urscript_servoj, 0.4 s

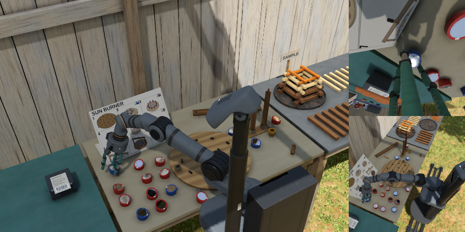R joints -22 -4 68 44 1 66 11, 683 384 46, 7 34 -94, -19 -92 -35, 63. Torso joints 749. Base. Camera -670 672 1409, 71 -35 -62, -47 -88 -4
servoj([-0.3824, -0.0742, 1.1917, 0.7722, 0.0243, 1.1522, 0.1835])
rq_move(129)
set_torso([0.749])
set_base([0.000, 0.000, 0.0000])

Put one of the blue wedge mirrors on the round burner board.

servoj([-0.3068, -0.0968, 0.9372, 1.1648, 0.1067, 1.0120, 0.1427])
rq_move(141)
set_base([0.000, 0.000, -0.0001])
